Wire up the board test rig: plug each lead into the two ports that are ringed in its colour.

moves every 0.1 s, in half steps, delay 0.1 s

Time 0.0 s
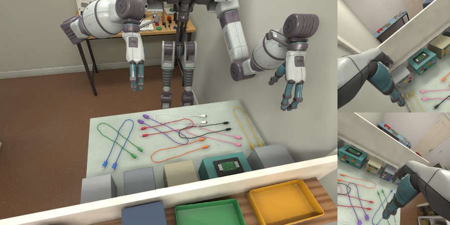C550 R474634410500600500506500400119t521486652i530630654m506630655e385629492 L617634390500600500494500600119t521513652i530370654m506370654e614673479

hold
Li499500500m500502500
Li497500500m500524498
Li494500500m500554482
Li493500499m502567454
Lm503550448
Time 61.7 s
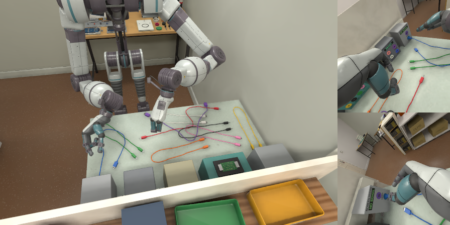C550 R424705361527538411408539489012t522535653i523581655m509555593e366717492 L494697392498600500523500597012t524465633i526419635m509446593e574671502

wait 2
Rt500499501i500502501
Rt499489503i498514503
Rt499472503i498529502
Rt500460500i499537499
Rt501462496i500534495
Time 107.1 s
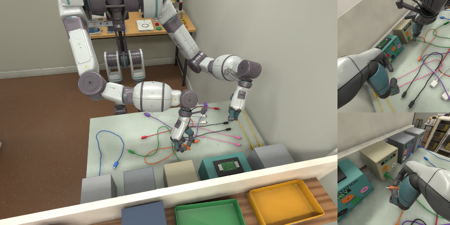C550 R531716373539587471419518444000t524543633i527570636m509556579e420659419 L590697412499600501522500597012t524465633i526419635m509446593e557695525

R474494478501536498500e516484497
R478498475501536496500e518494503
R480500473501536496500e523488502
R486504469501534496500e530476500
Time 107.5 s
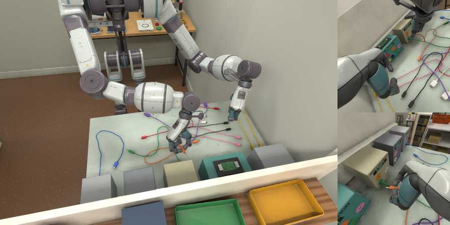C550 R525715368533587463408521466000t524543633i527570636m509556579e422656418 L590697412499600501522500597012t524465633i526419635m509446593e557695525

R492508465501530496500e533478504
R499514463501520498500t505519490i504481487
R505516470t506521489i505480486
R503510480t505521489
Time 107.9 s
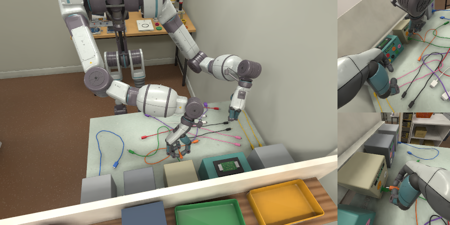C550 R523717361527586458404523486000t524543633i527570636m509556579e428653419 L590697412499600501522500597012t524465633i526419635m509446593e557694525

R504502491
R501500498t504518491i504483488m500500499
Rt503514493i503486491m500500498
Rt503510496i502490494
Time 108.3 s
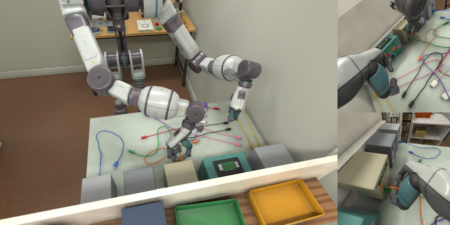C550 R524718358527586457404523486000t525543633i527569636m509556578e430652420 L590697412499600500522500597012t524465633i526419635m509446593e557694525

hold
Rm500500501
hold
R500498496499502502500
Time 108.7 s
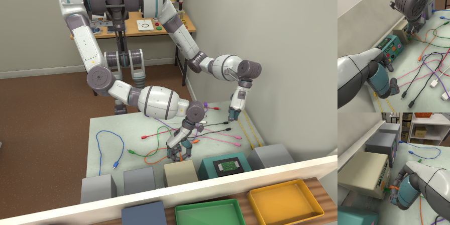C550 R524718358527586457404523486000t526542633i527569636m509556577e430652420 L590697412499600500522500597012t524465633i526419635m509446593e557694525

R500496489496504505500
R501496485495506507500
R502498488
R504500491
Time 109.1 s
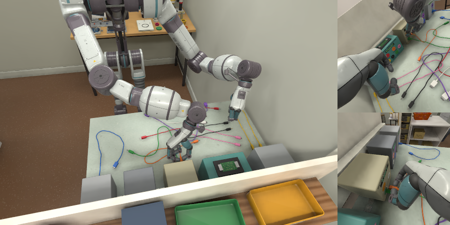C550 R523717357523586455403520488000t526542633i527569636m509556578e433651421 L590697412499600500522500597012t524465633i526419635m509446593e557694525

R501500492
R500500494
R500500494
R501500496
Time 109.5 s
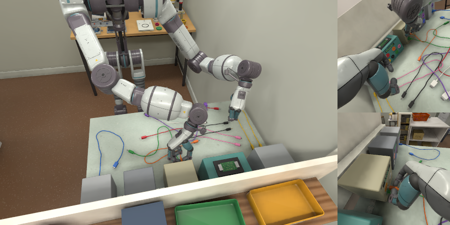C550 R524717355523586455403520489000t525542633i527569636m509556578e435650422 L590697412499600501522500597012t524465633i526419635m509446593e557694525

Rt502512495i502488493m500500501
Rt502514493i503486491
Rt503516492i504484490
Rt503518491i504483489
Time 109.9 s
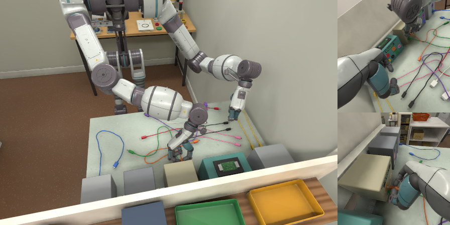C550 R524717355523586455403520489000t525542633i527569636m509556579e435650422 L590697412499600500522500597012t524465633i526419635m509446593e557694525

Rt504522488i505479485
R502502494t504523488
R504502489t504524487i505477484
R503502486
R503502486
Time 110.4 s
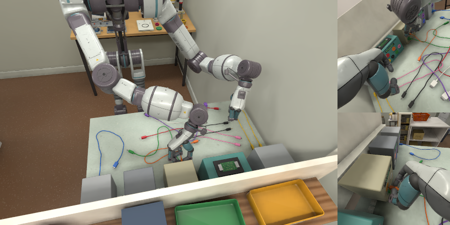C550 R524717354522586455403519489000t525543633i527569636m509556579e436650422 L590697412499600500522500597012t524465633i526419635m509446593e557694525

R505500487
R506500485
R504502484
R504502482
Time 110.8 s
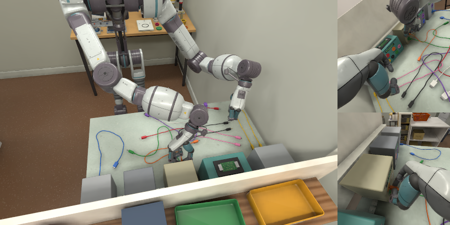C550 R525717353522586455403520489000t524543633i527570636m509556579e437649422 L589697412499600500522500597012t524465633i526419635m509446593e557694525

R506502485
R505502487t503524487
R506502485
R506502485
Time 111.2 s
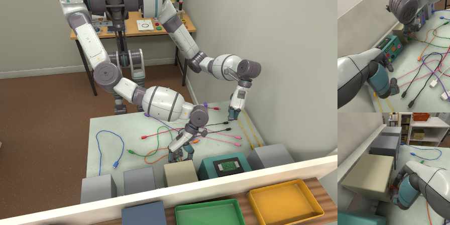C550 R525717352523586454403520489000t524544633i527570636m509556579e438649423 L589697412499600500522500597012t524465633i526419635m509446593e557694525

hold
hold
R504502491
R502502494
R501502496
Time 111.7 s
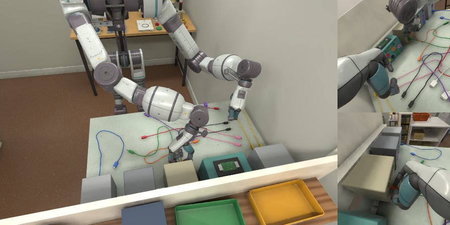C550 R525717352523586454403520489000t523544633i527570636m509556579e438649423 L589697412499600500522500597012t524465633i526419635m509446593e557694525

R500500500
hold
Rt503518491i503481489
Rt501506498i501493497
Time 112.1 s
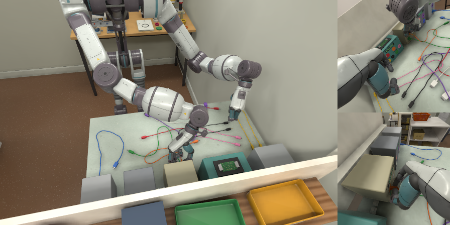C550 R525717352523586454403520489000t523544633i528570637m509556579e437649422 L590697412499600500522500597012t524465633i526419635m509446593e557694525

Rt500499500i499500500
Ri499501500
Rt500499500i500501500
Rt500499500i500501500
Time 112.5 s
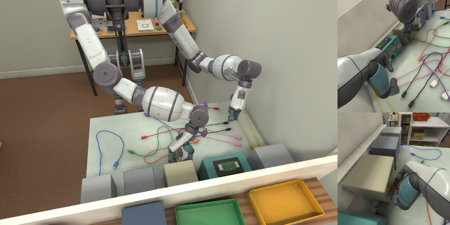C550 R525717352523586455403520489001t523542633i527572637m509556579e437649422 L590697412499600500522500597012t524465633i526419635m509446593e557694525

Rt500497500i500503500
Rt501493501i499508499m500499504
Rt501493500i499508498m500498509
Rt501497500i499504499m500498509
Rt501501500m500499509
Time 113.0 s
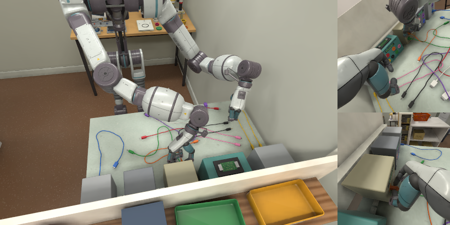C550 R525717352523586455403520489010t523537634i526578636m509555583e438649422 L590697412499600501522500597012t524465633i526419635m509446593e557695525

Ri500499500
Rt500502500i500499500m500500504
hold
hold
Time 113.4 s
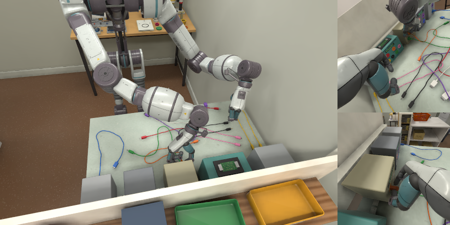C550 R525717352523586455403520489008t524538633i526579636m509554592e438649422 L590697412499600500522500597012t524465633i526419635m509446593e557694525

R498484512e487494489 L479504494499500502500i500501500
R495466526e475494482 L454508485501500503500t500498499i500503499m500500499
R486450537e462496475 L429514478502500505500t500499500i500501500m500500501
R473446543500498500500e448500472 L416514473502500507500t500498499i500502499m500500499
R442454536501492503500e416506462 L402520470503500510500t500500501i500499501m500500501
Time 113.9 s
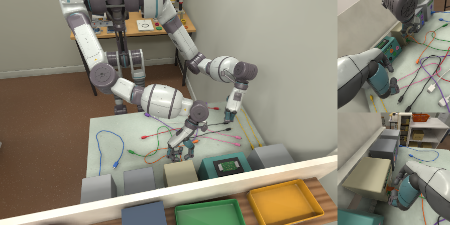C550 R524711356523586454403520489008t524538633i526579636m509554592e433648419 L582699410497600501522500597010t524464633i526420635m509446592e554697524

R410468524500488504500e388510458 L395520467502498511500
R385484510500486504500e368512459 L391520466501498513500
R379492504500484504500e363508466 L390520463502500511500
R378494501500484504500e364504470 L392520464504500512500
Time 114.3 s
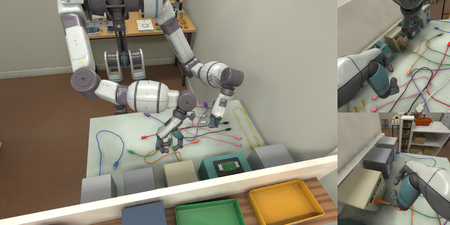C550 R509704362524586455403518482008t524538633i526579636m509554592e413650412 L561703403489599502521500598010t524464634i526420636m509446593e544702520

R380494502500484504500e367498478 L393522466504500512500
R380494502502484507500e369494485 L393524466501498513500
R380494502500484506500e369488491 L393522466501498513500
R380496502500486504500e369484496 L391522466502500511500
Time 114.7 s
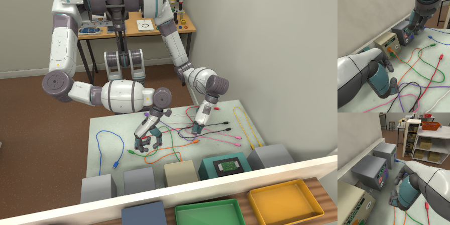C550 R485703362527587458406515471008t524538633i526579636m509554592e385650407 L539707396481598504521500598010t524464634i526419636m509446593e533707514

R380496502500486504500e369482502 L391522466502500511500
R380492500500484504500e371476509 L392520464502498511500
R380494502500484506500e370474517 L393522466502498511500e457510484
R382494503498484506500e371470524 L393520466501500513500e476504489
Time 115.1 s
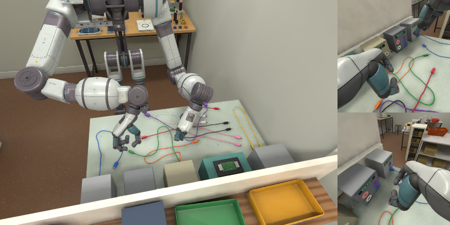C550 R461702363528587461409512461008t524538633i526579636m509554592e359647407 L517711389473596506520500598010t524464634i526419636m509446593e521711509

R381496505499484504500e373468531 L393522466501500513500e495500492
R382494503499484504500e373466538 L393524466501498513500e492500488
R382492501499486504500e376464546 L393524466502498511500e494498487
R382494503499486504500e380462553 L395530467501498513500e490498486
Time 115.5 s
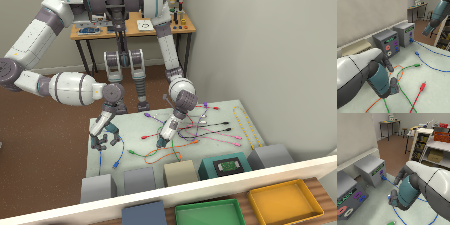C550 R437701364530588462414508450008t524538633i526579636m509554592e333640413 L495715382465593508520500598010t524464634i526419636m509446593e518711507

R382494503499484504500e381460560 L400534469501498513500e494498487
R382494503499484504500e382458569 L415546475500498511500e496498492
R382492503499484504500e388456576 L431546479499500508500e489502494
R382492503497484503500e393454582 L451544484e499498497
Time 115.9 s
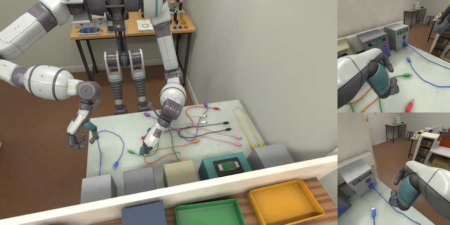C550 R413700364532588465419506441008t524538633i526579636m509554592e309632425 L474722376458590509519499598010t524464634i526419636m509446593e516710504

R382496503497484503500e399454588 L465538491e513496499
R382494501497484503500e406452593 L483524494499498502500e517494500
R386492502497486503500e416452594
R396494504499488504500 L500504500
